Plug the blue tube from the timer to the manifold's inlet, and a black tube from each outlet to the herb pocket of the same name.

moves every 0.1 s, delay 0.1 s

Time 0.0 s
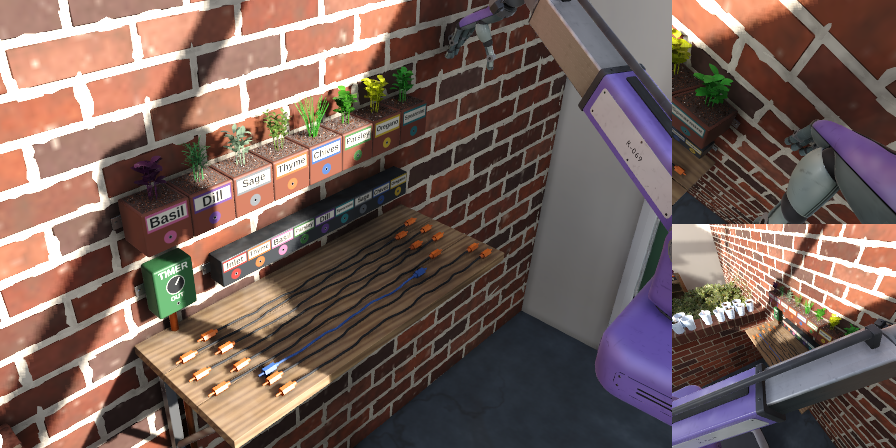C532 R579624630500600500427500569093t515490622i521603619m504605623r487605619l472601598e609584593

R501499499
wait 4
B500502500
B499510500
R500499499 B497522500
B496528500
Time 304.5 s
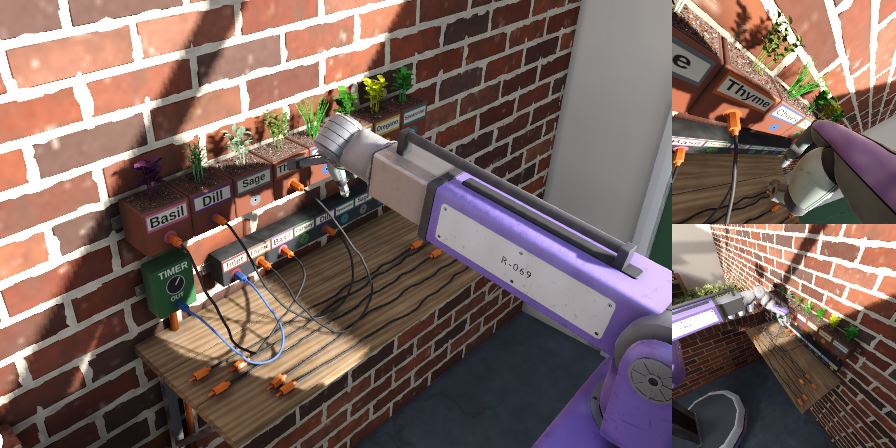C532 R505657534518595525494475597007t515529622i515566623m507537586r491532579l482532570e519618476

R538532540503482477500
R538533540503483477500
R537536541503483477500
R537538540503483477500
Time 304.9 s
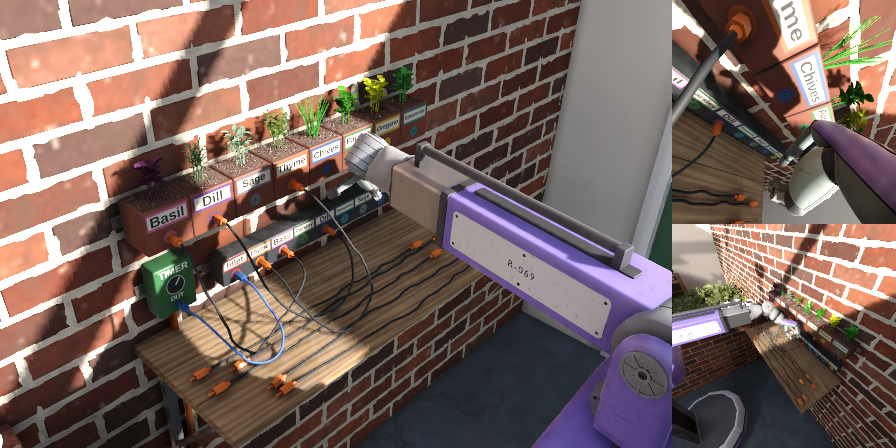C532 R521669550539585535464479591007t515529622i515566623m507537586r491532579l482532570e529630488

R537541540503482478500
R536543538502483479500
R533545535502484480500
R529546530502487483500
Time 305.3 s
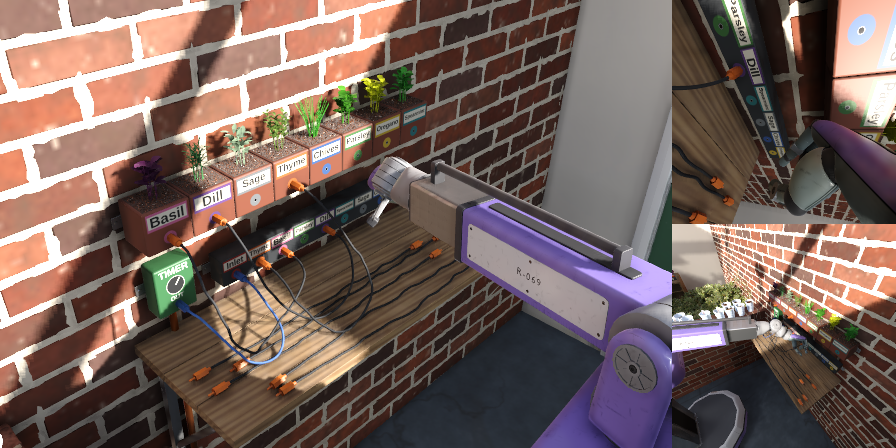C532 R535683566553570548440491579007t515529622i515566623m507537586r491532579l482532570e540645499

R522543523502490487500
R514536515501493492500
R508528508501496495500
R504521503500498498500
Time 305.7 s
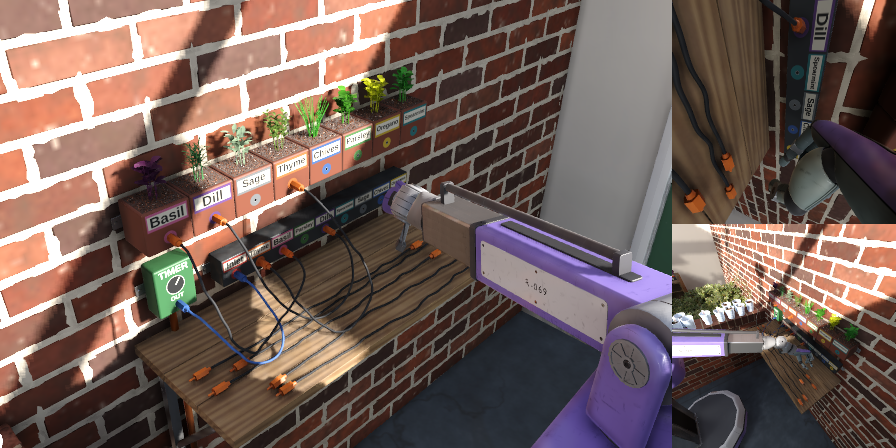C532 R544698575558559556429502570007t515529622i515566623m507537586r491532579l482532570e547661507

R502515500
hold
hold
hold
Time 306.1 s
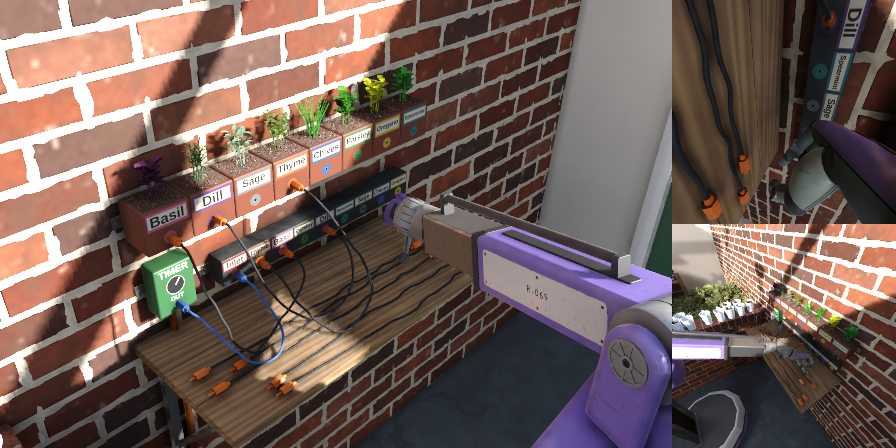C532 R546706576558557558427504568007t515529622i515566623m507537586r491532579l482532570e548666508

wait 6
R500500499
hold
hold
hold
R500515498501503500500
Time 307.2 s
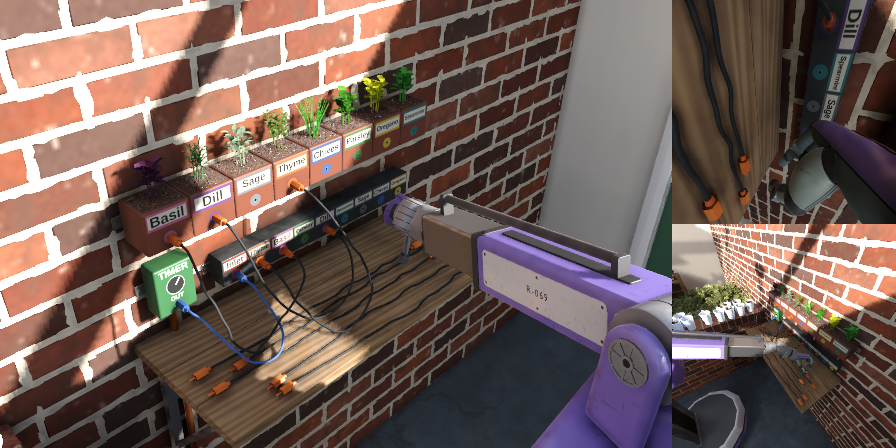C532 R545706576558558558427504568007t515529622i515566623m507537586r491532579l482532570e548666508

R500529497501505500500
R499532497
R500523499500502500500
R500513499
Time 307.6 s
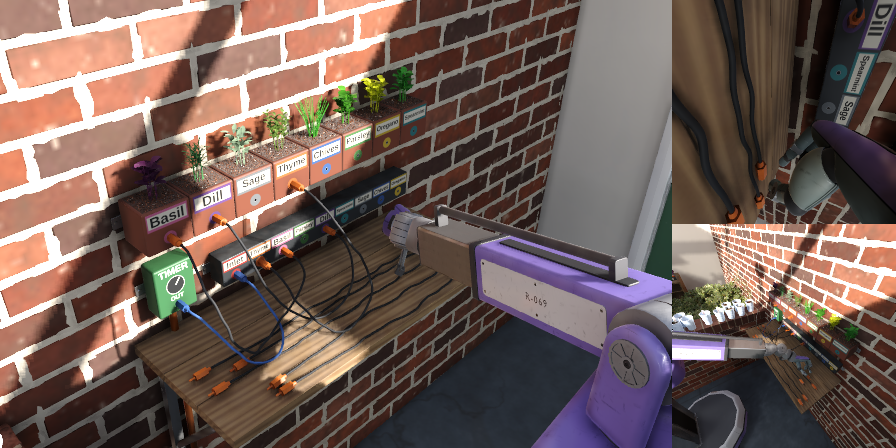C532 R545715576560557556430503572007t515529622i515566623m507537586r491532579l482532570e546674508

R500507500
R498502501
R496500504
R495499505
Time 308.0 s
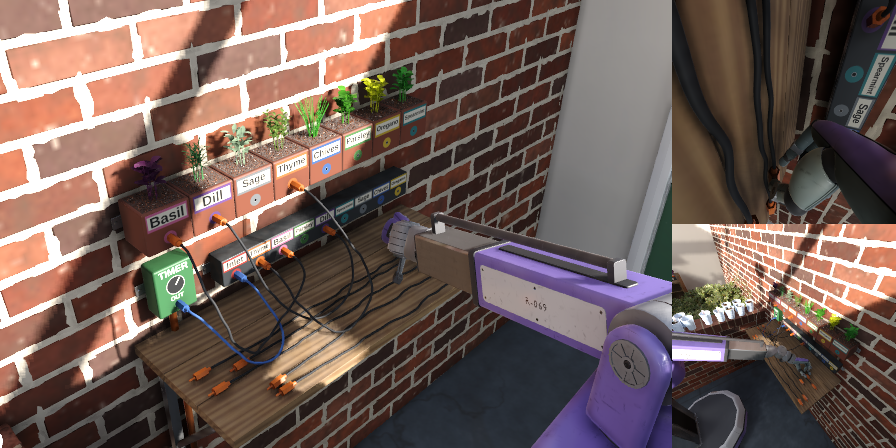C532 R545719576561557555431503572007t515529622i515566623m507537586r491532579l482532570e545677508

R496500504
R499501502
R501502500
R502503499
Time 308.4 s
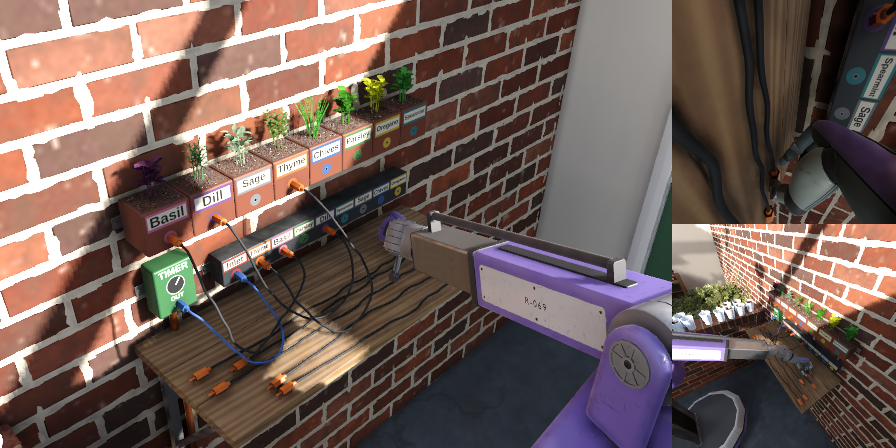C532 R543719577561557555431504572007t515529622i515566623m507537586r491532579l482532570e544678510

hold
R501501499
hold
Rt500503500i500496499
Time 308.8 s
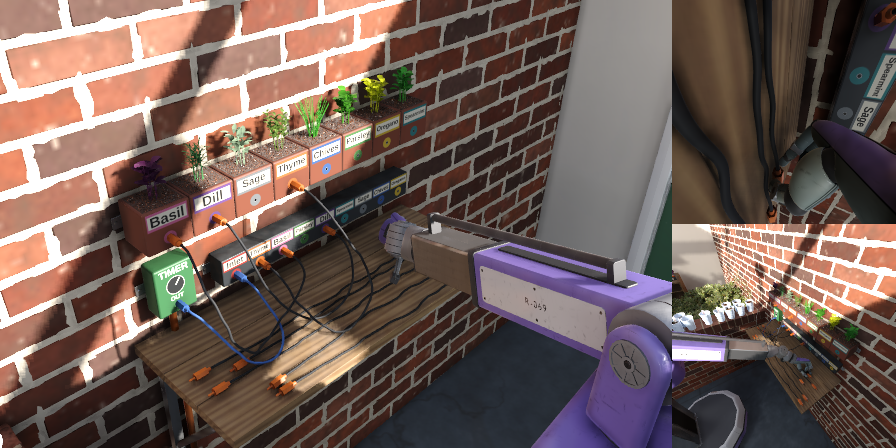C532 R544720577561557555431503572007t515529622i515566623m507537586r491532579l482532570e544679510

Rt500505500i501495499
Ri500497499
Rt500504500i500501500
Rt500501500i499506501
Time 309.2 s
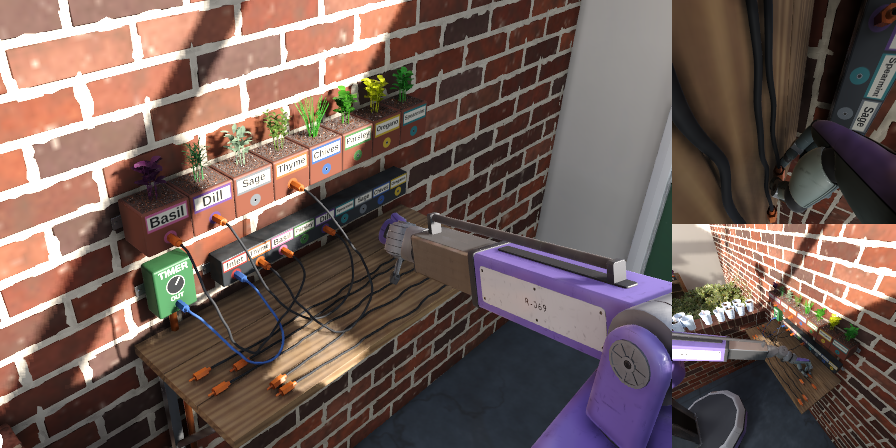C532 R544720577561557555431503572002t515533622i516562622m507537586r491532579l482532570e544679510

Rt501506498i500499500m500499499r500499498l501500499
Rt501509497i501494499m500498496r500499496l501499496
Rt501511496i501490498l502499496
Rt501507498i501493499m500498496r500499496l502499496
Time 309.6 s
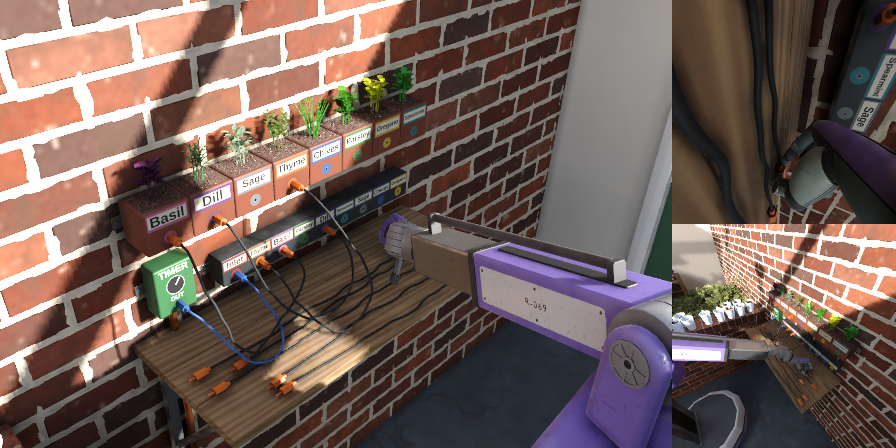C532 R544720577561557555431503572000t515537621i515564622m507535584r492531576l482531568e544679510

Rm500498496r500499496l502500496
R500498499m500498496r500499496l501499496
R500495499t500508498i501491498m500499496r500499496l501499496
R501492500t500509497m500499496r500499496l500499496
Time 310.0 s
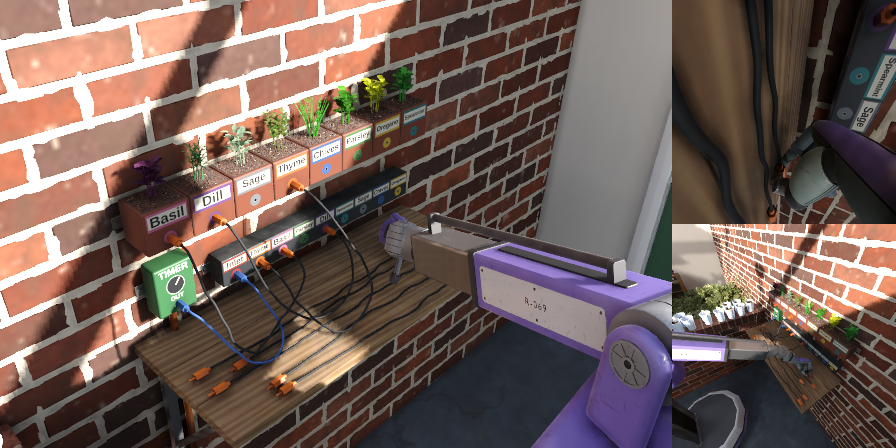C532 R544720577561557555431503572000t516537621i516564622m507533579r492530573l484530563e544678510

R501489500m500499496r500499496
R501490500m500499496r500499496
Rt501509497m500499496r500499496l500501498
hold
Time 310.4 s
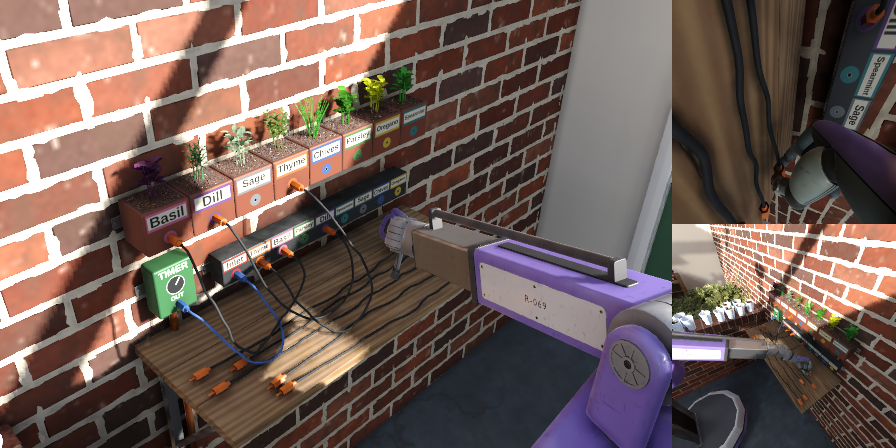C532 R544716577561557555431504572000t515537621i516563622m507532575r492528569l483530559e544676509

Rm500500497r500500496
hold
hold
R501490499t501513495i502487497m500500498r500501497l501500500
R501480500500498500500i502486497
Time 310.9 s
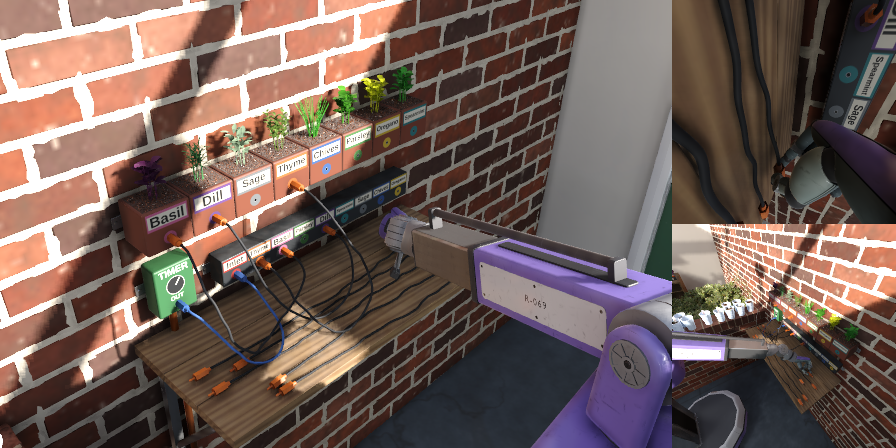C532 R544716577561557555431503572000t515538621i516563622m507532572r492528566l483531557e544675510

R503465501500494501500t501514495
R504455502499490502500
R506451502498486503500
R506455502498484503500t502518492i503484496
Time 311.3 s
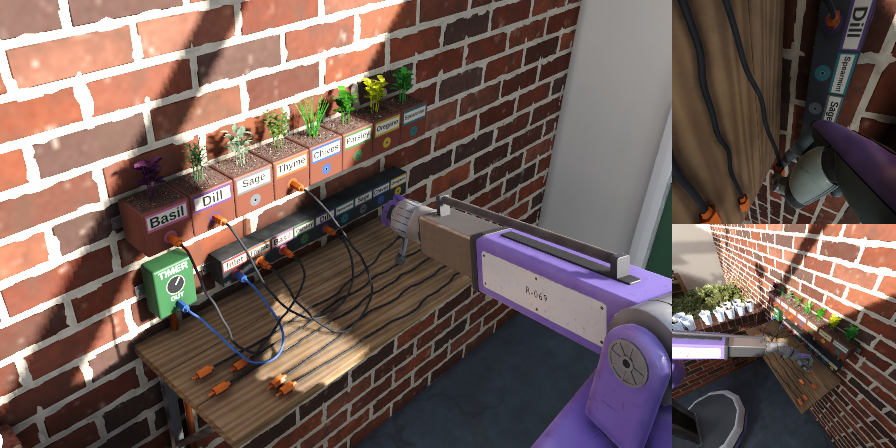C532 R544705578556558559426503567000t516537622i516562622m507532570r492529564l483531557e548666509

R504461500498483503500t502521490i503481494
R501464496499482503500t503524488i504478493
R494463487498480504500t503527486i504475491
R488459477498479505500t503529485i504471489
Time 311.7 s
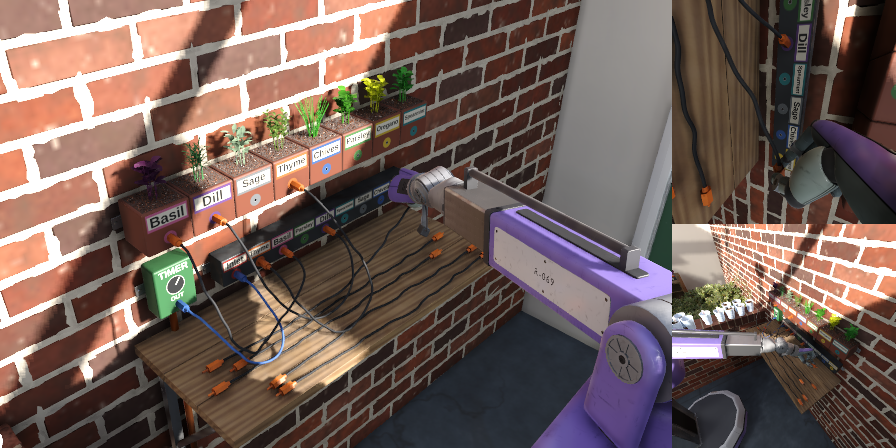C532 R545690578540562568413502550000t516538621i517562622m507532570r492529564l483531557e558651509

R479458466498477505500t504530483i503470487
R473458457498476505500
R468463451498476504500
R466467449497476504500
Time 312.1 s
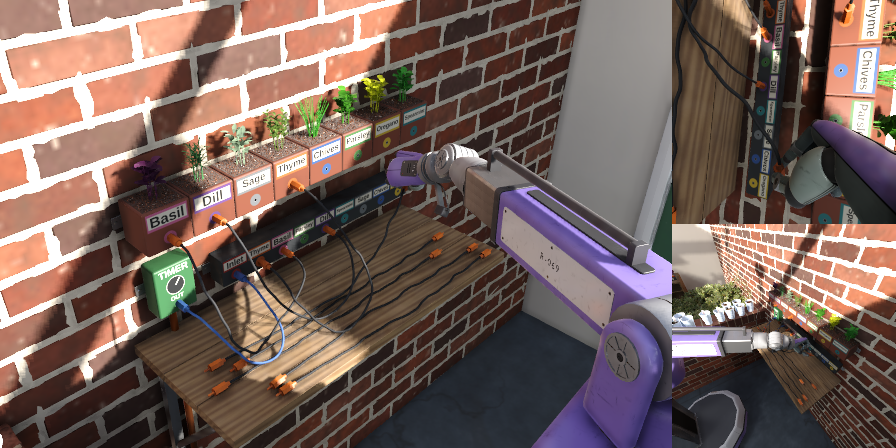C532 R537674567516565574403497523000t516539621i516561622m507532570r492529564l483531557e564638502

R466476448497475505500
R468487451496473505500
R474506462496471505500
R482524477496470505500
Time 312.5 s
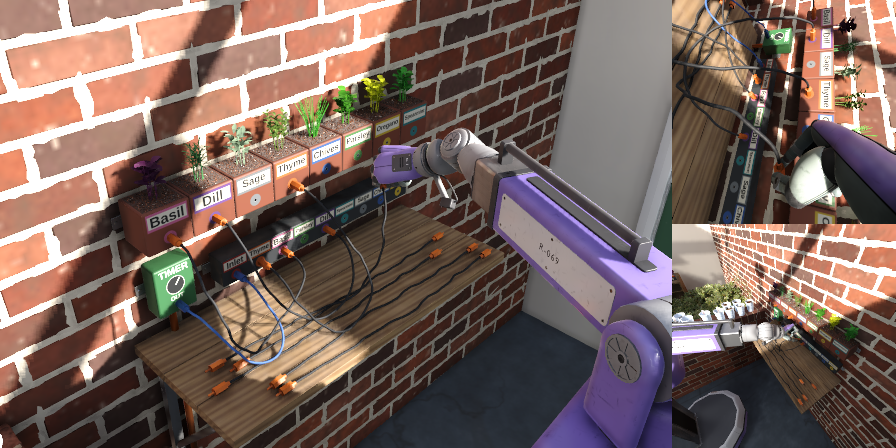C532 R523664548488567573401492491000t516539621i516562622m507532570r492529564l483531557e565630493

R491542495496470506500
R494553506496470506500
R485558509497473504500
R471557505498477502500
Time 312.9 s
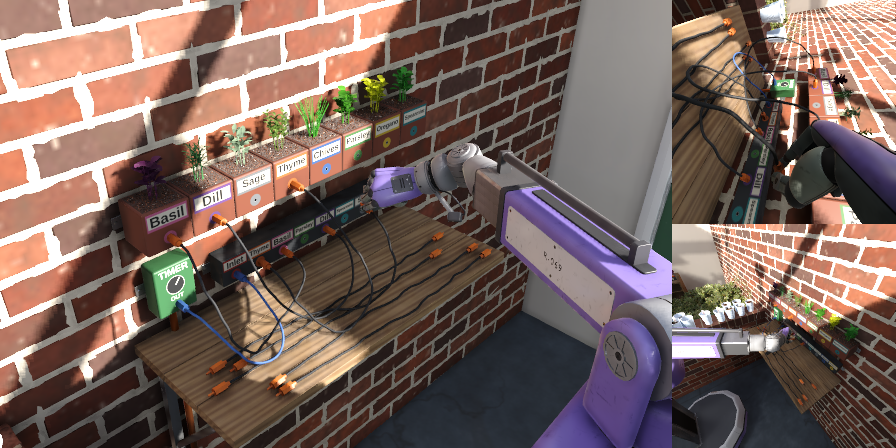C532 R517677543457568560412484455000t516539621i516562622m507532570r492529564l483531557e568642504

R458548500499484500500
R452537497499490499500
R457524499500494499500
R466514503
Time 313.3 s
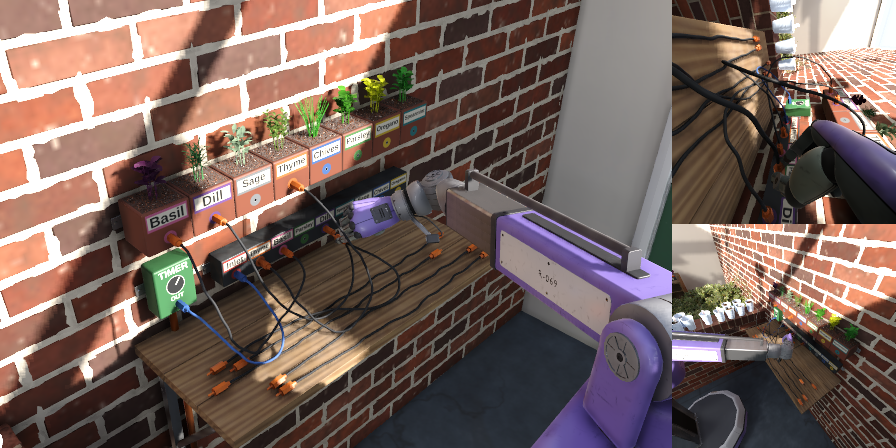C532 R502696544443568547426482436000t516539621i516562622m507532570r492529564l483531557e558659517

R477507507
R484502508500499500500t503526486i505473490
R491500506t501518492i503482495m500500499l500501500
Rt501513495i502487497
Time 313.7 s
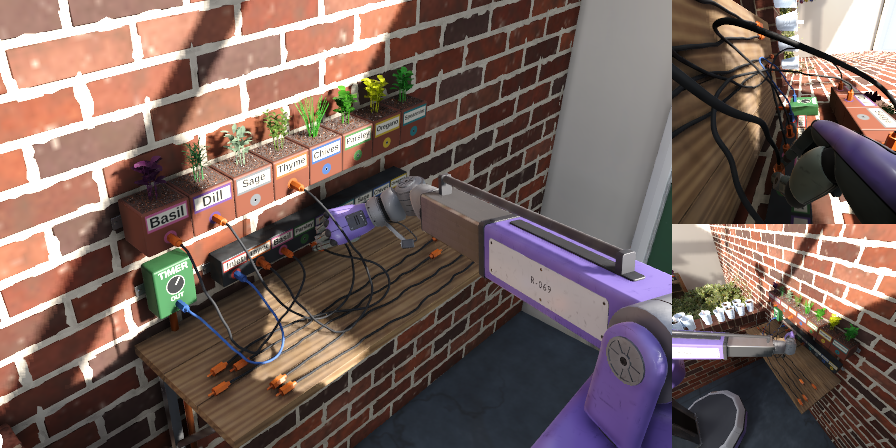C532 R491700546442568545427483433000t516539621i516562622m507532570r492529564l483531557e548663521

hold
Rt501514494
Ri502488497
hold
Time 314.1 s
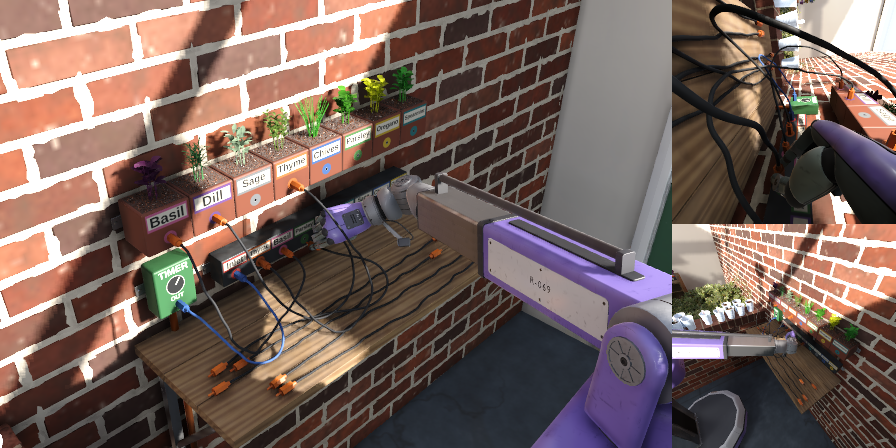C532 R490700547442568545428483433000t515537622i516561622m507532569r492529564l483531556e547663522

hold
R501498500502502502500
R501497501503504503500
R500498502503504503500
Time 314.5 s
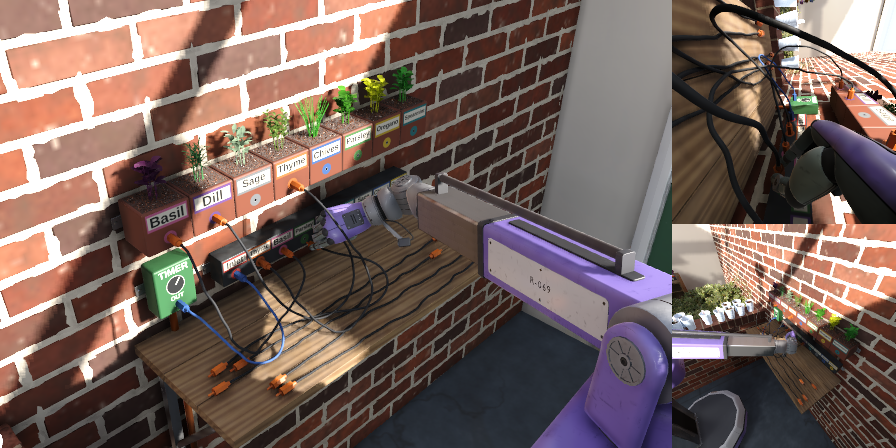C532 R490700547442568545428483433000t515538622i516561622m507532569r492529564l483531556e547663522

R498498503
R496499504
R496499504
R497500504
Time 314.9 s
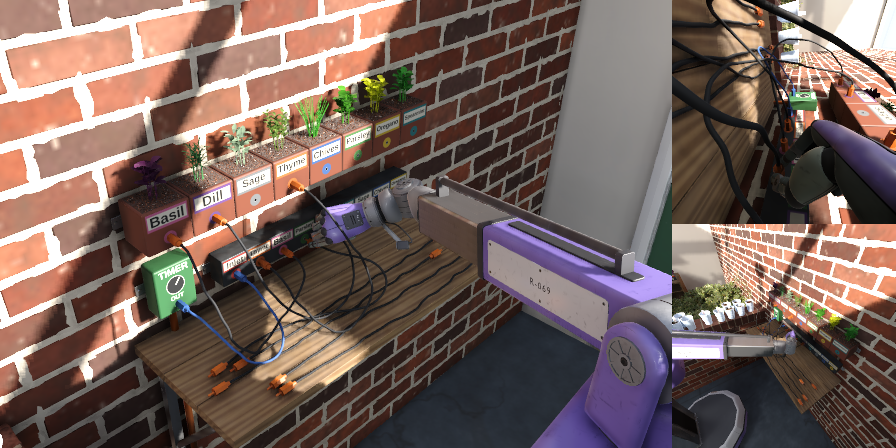C532 R489700548442565550426483435000t515538622i516561622m507532569r492529564l483531556e547664521

R498500504
Rt502517493i502487497
Rt502520491i502483495m500500501
Rt502523489i503480494
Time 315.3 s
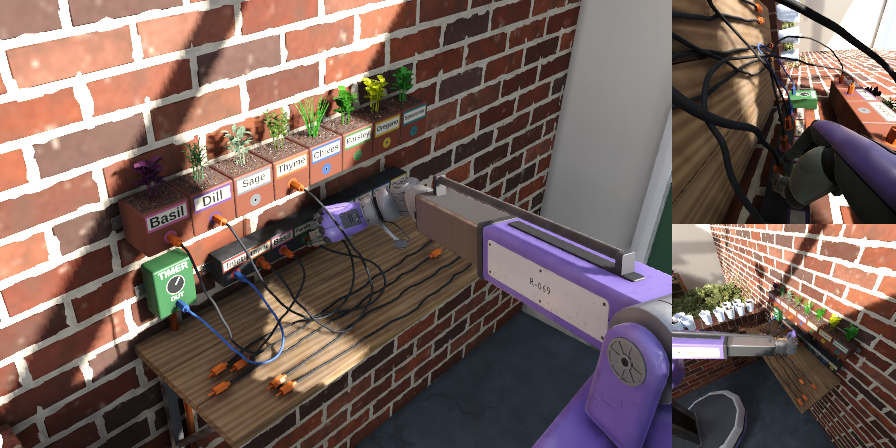C532 R488700549442565549426483435000t516538622i516561622m507532569r492529564l483531556e546664522

Rt503526487i504477492
Rt503528485i505474490
Rt503531483i502471488
Rt504530483
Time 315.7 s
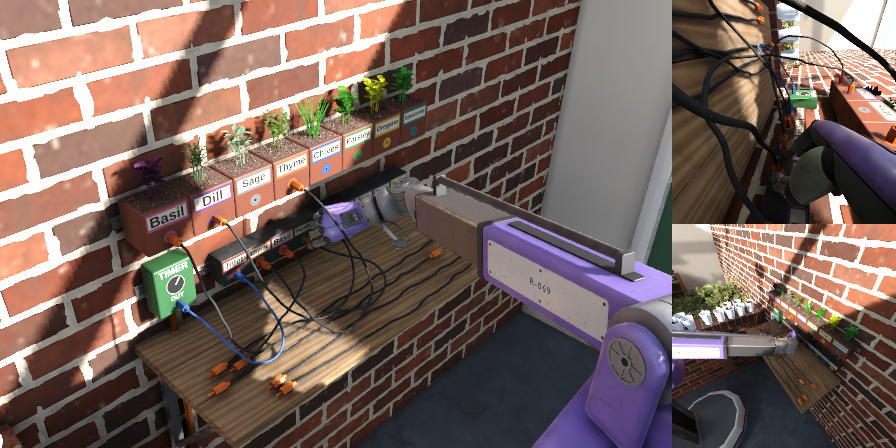C532 R489700550442564550426483435000t516539621i524560622m507532570r492529564l483531556e546664522

hold
R499499501t507530483
hold
hold
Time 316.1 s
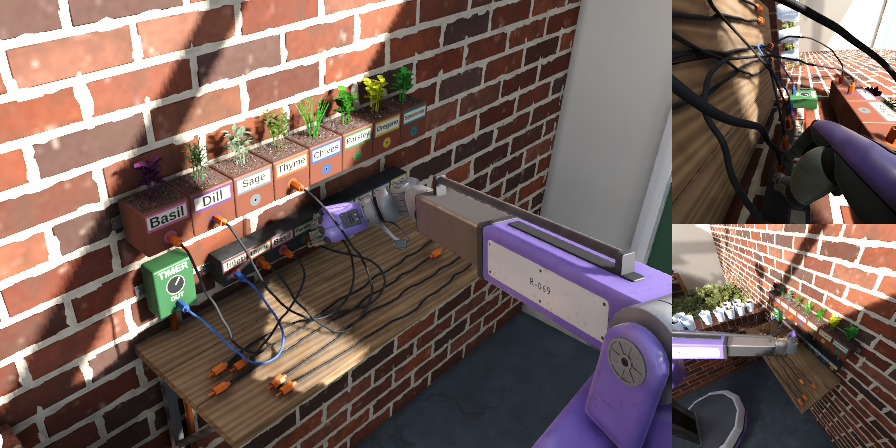C532 R488700549442565549426483435000t514539621i517561622m507532570r492529564l483531556e546664522

R498501502501498500500t506529484
R497502504501495501500
R497503506501492501500t506528484i504472489
R497502507501491501500
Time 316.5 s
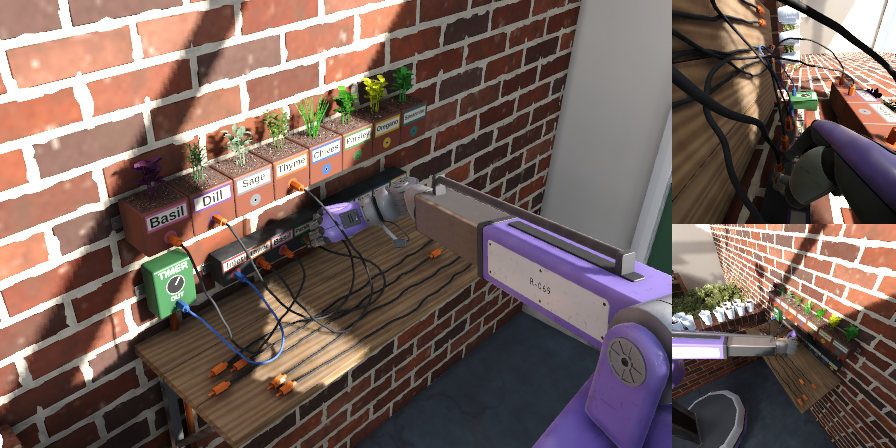C532 R488700549440564548428483433000t516539621i517561622m507532570r492529564l483531556e546664524

R497502507501492501500
R498501506501494501500t503527485i505473490
hold
R497501505
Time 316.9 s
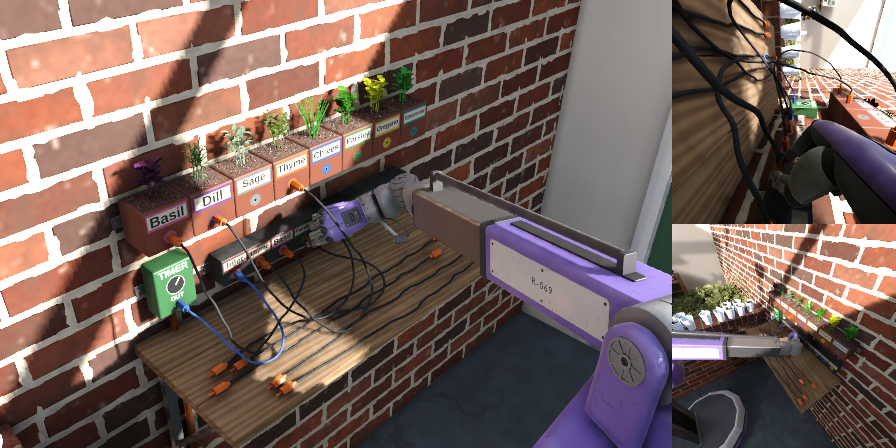C532 R488701550435563542435483426000t518540621i516562622m507532570r492529564l483531556e546665530

R497501504500500500500t501525487
hold
hold
R498500502
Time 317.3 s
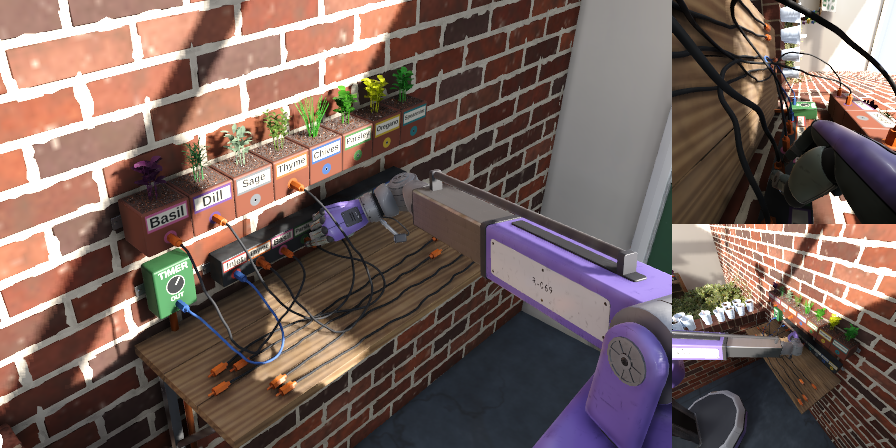C532 R488701551434563541437483425000t518540621i516562622m507532570r492529564l483531556e545666531

R499499500t500522489i505475491
R499499500i504476492
Rt500516493i503482495
Rt500506498i501494499r500500499
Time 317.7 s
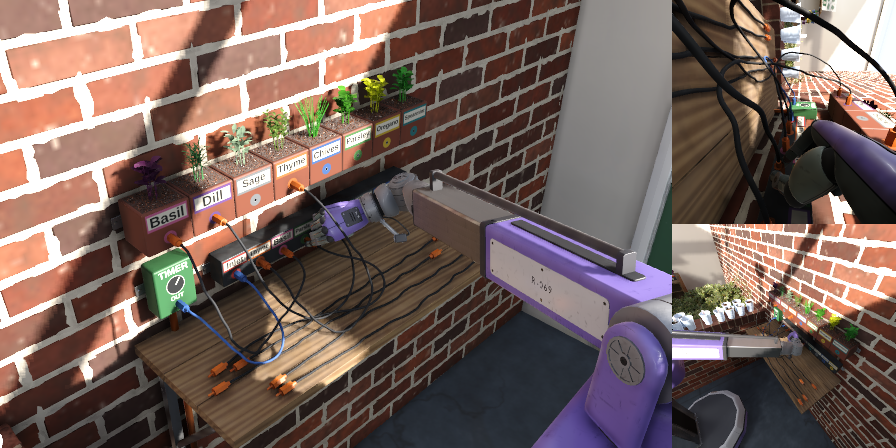C532 R488700550434563541437483425000t518540621i516562622m507532570r492529564l483531556e546665530

Rt501500500i500501500r500499500
Rt500499500r499500500
Ri500501500r500501500
Rt500499499i500501500r500501500
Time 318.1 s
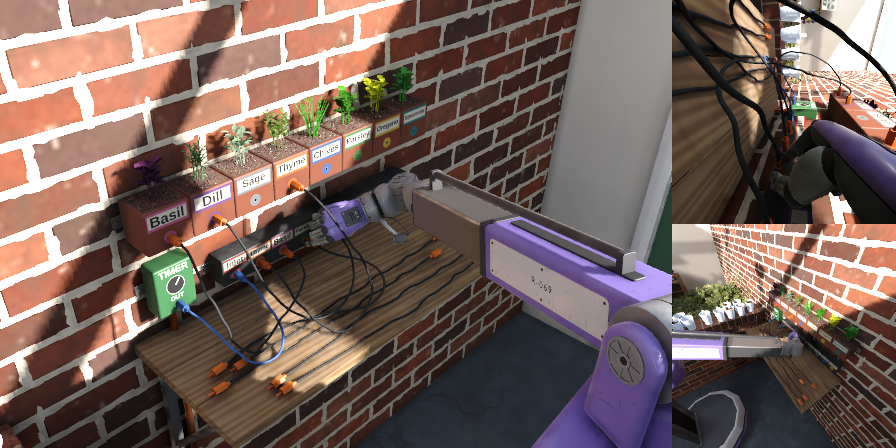C532 R487701551434563541436483425000t519538621i516564623m507532570r492529564l483532556e546665530

Rt499497499i499503500m500500501
Rt499496499i499504500
hold
Rt499495501i500501500m500500505r500500503l500500505
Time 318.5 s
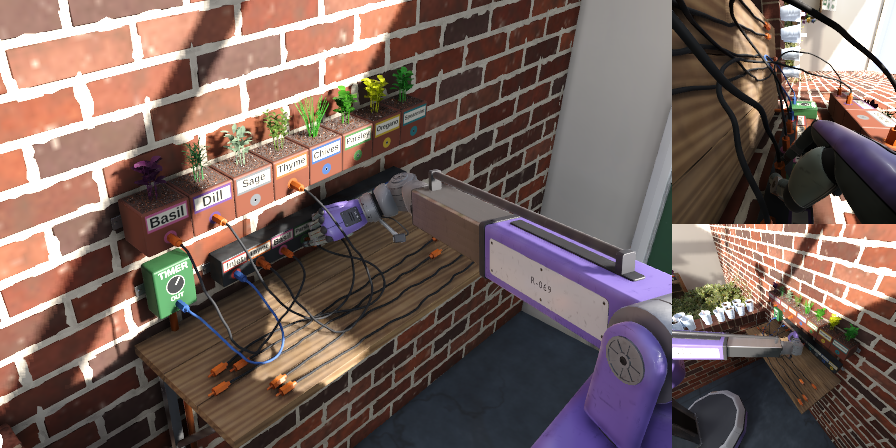C532 R487701551434563541436483425000t518535620i515567623m507532571r492529565l483532556e545665530

R501499499t498496502i500498500m500499507r499502505l500500509
Rm500502510r499501509l499500510
Rt498498501r499501506l500500505
Rm500502505l500500505
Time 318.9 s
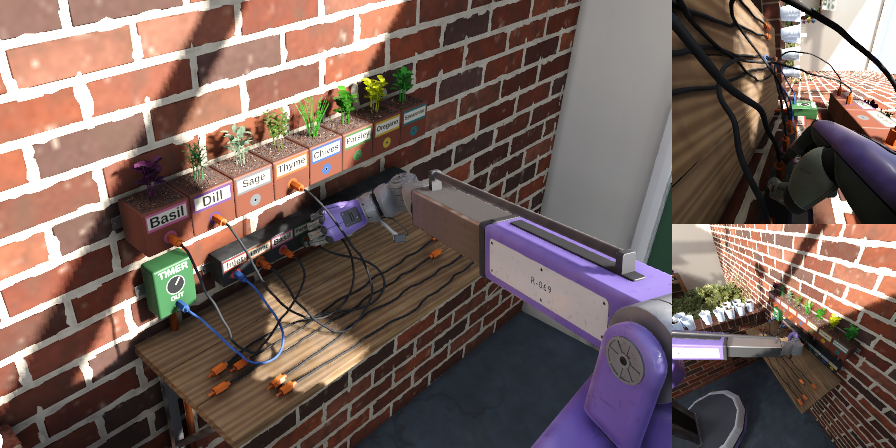C532 R487701551434563541436483425004t516530622i515566623m507533579r492531572l482531564e545665530

R501499499m499503506r500501503l500500504
R502499497497502497500
R504498495494505494500r500500502l500501502
R505498494493506492500r500500502l500501502
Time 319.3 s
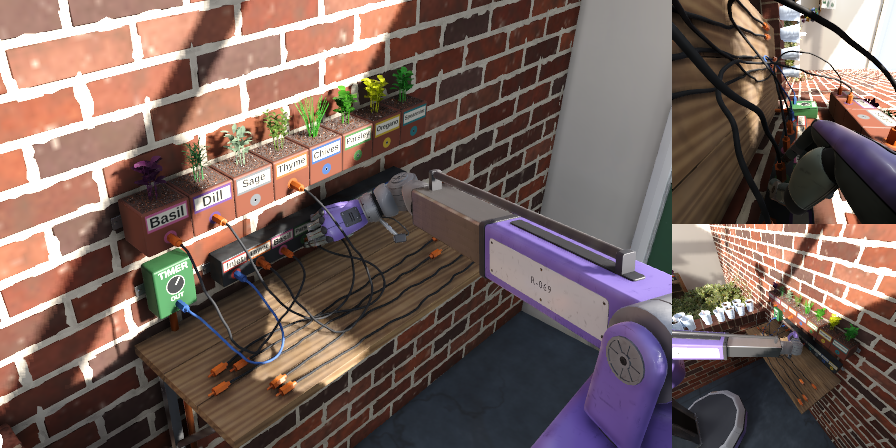C532 R488701550436565541435483426006t515530622i515566623m506536586r492532576l482531568e545665530

R506498494492507492500
R506498494492507492500l500501502
R506498494492507493500
R504498496495504495500
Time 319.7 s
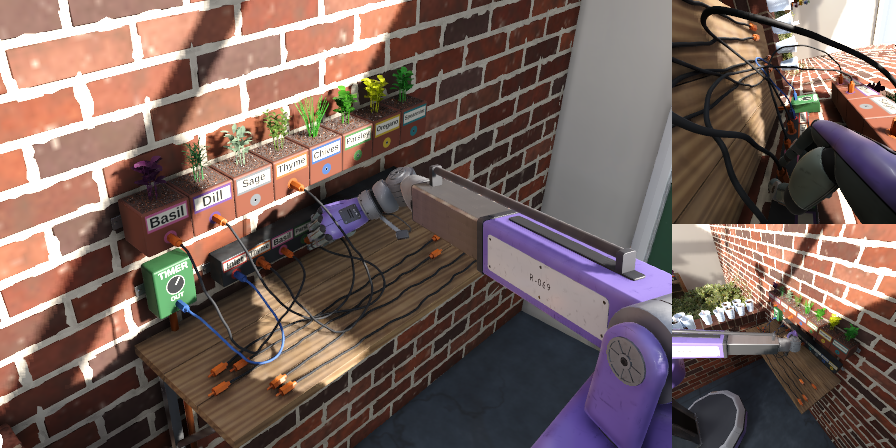C532 R490701548447576539427482434006t515530622i515566623m506536586r492531578l482532570e545661527

hold
hold
Rt499502500i500498500
Rt500505500i501495499
Rt500505500
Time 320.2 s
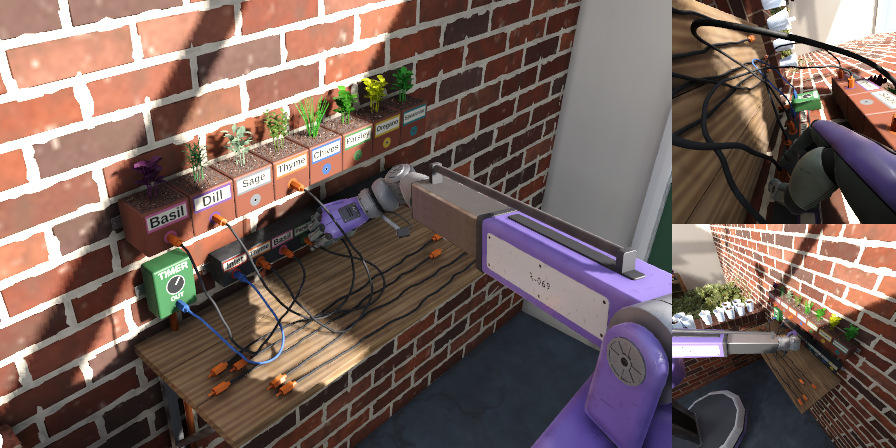C532 R491701547451579537424483437006t515530622i515565623m506536586r492532578l481532570e544659526

Rt500505500
Rt500504500i500502501
Rt500504500i499504501
Rt500504500i499503501
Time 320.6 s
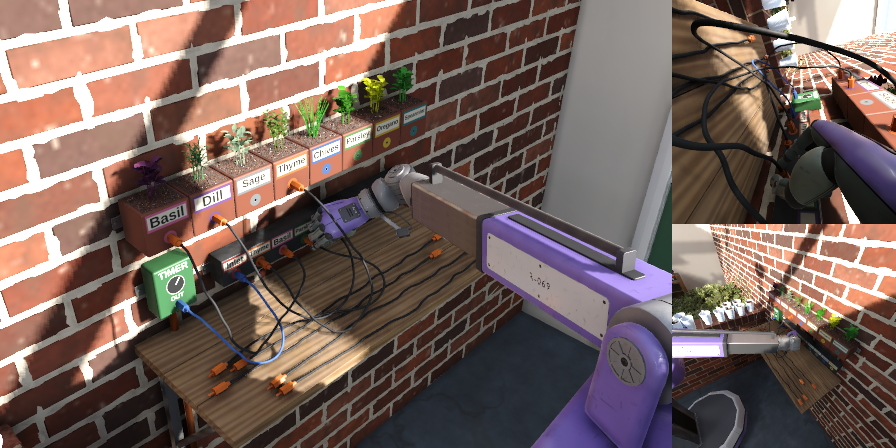C532 R491701547451579537424483437000t515536622i516562622m506536586r492532578l481532570e544659526

Rt500505500i500499500
Rt500505500i501496499
Rt500505499i501495499
Rt499504499
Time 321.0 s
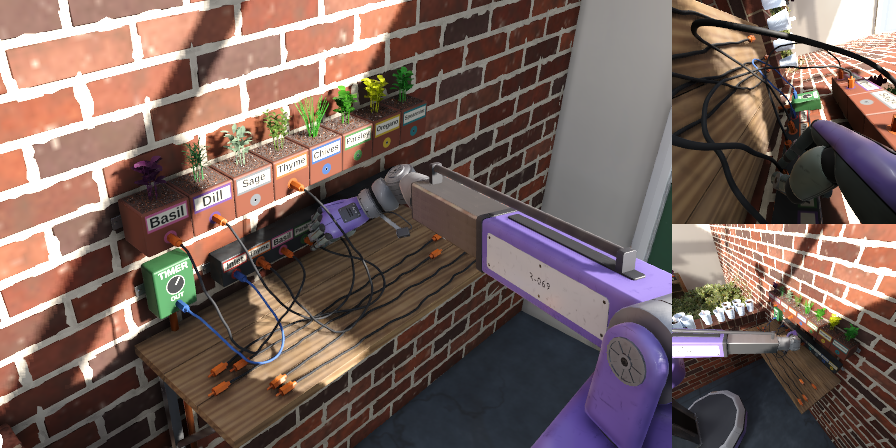C532 R491701547451578538424483437000t516540623i516561622m506537587r492532578l481532570e544659526

Ri499503500
Rt500501499i499507501
Rt501508496i500501500m500499498r500499498l501500499
Rt501513494i501493498m501498496r500499496l502499496
Rt501516493i502487497
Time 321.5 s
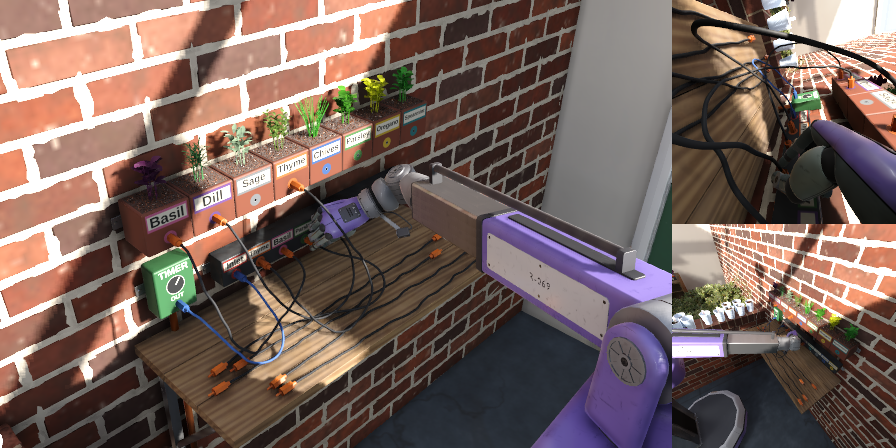C532 R491701547451578538424483437000t516540622i516564622m506537587r492532578l481532570e544659526

Rt500511496i501492499m500498496r500499496l502499496
Rt500511496m500498496r500499496l502499496
Ri501492498m500498496r500499496l501499496
R500498501t501515494i502488497m500498496r500499496l501499496
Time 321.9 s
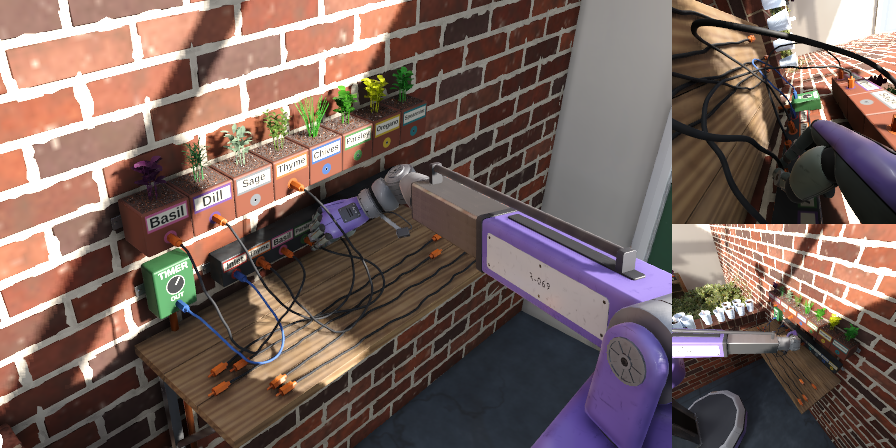C532 R491701547451579537425483437000t516544621i516561622m506537584r492530574l483531565e544659526

R499498502t501516494m500498496r500499496l501499496
R498498504t501516494i502487497m500498496r500499496
R496499506t501519492i502484495m501499496r500499496l500500498
R495500508t501521490i502482494m501499496r500499496
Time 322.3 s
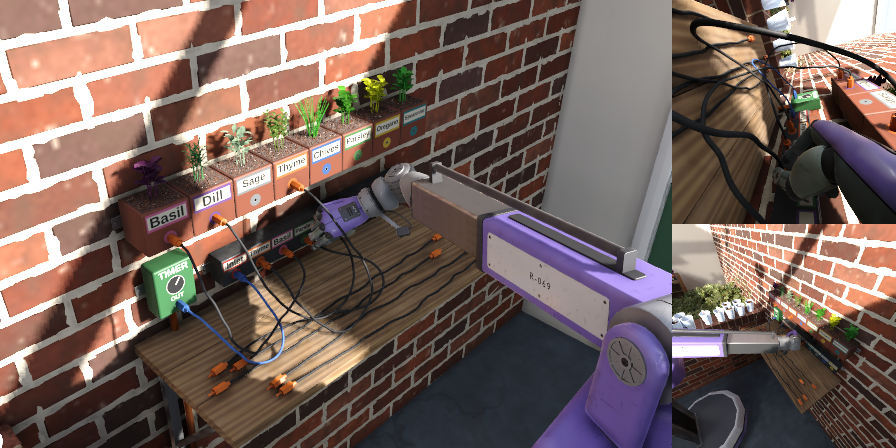C532 R491700548451579537425483437000t517545621i517561622m506536581r492529570l484530560e544659526

R494501509t501523489i503479493m501499496r500500496l500501499
R494501509i502480493m500499496r500500496l500501499
R494501510m500499496
R494501509t498521490i499481493m500499496r500500497l500501499
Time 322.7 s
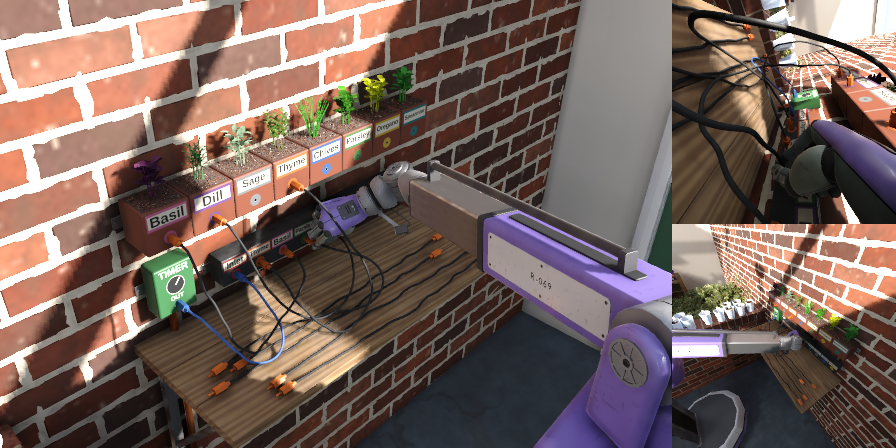C532 R490700549451579537425483436000t521548621i520558622m507535578r492528566l483530558e543659528

R493500512
Rm500499496
Rt499521489i504482493m500499496
hold
